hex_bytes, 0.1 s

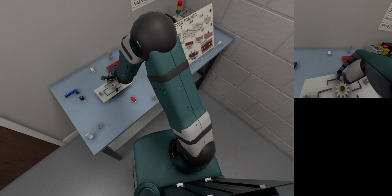R -229 666 504, -51 86 -1, -10 -4 99, 4, tips 16 32 124, 16 59 125, 6 44 67. Base. Camera 751, 0 87 49, 100 0 0

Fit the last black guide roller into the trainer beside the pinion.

7EE7FE820800800800FEB800800800800800800800800800800800800
